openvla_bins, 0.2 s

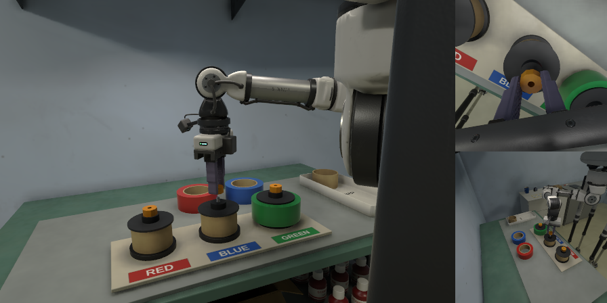R -25 77 640, 3 98 21, 36 -21 91, 27. Base. Camera 1140, -4 -98 -21

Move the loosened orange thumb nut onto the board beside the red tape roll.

110 123 141 129 197 144 0 128 128 128
